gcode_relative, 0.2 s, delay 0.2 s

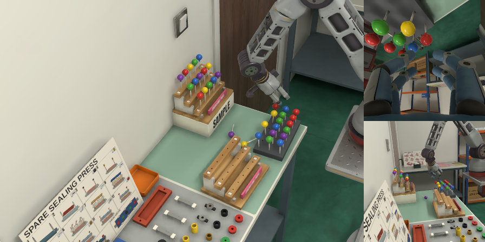R 623 -36 133, -33 -45 -83, 81 -59 0, 31, tips 19 -23 147, 18 23 146, -18 23 146, -18 -23 146. Base. Camera 158 1352 1350, 41 -61 -68, -86 -51 -7

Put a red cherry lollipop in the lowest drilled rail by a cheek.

G91 G1 X-0.2 Y-0.4 Z-0.8 A0.0 B0.0 C0.0 S30.9
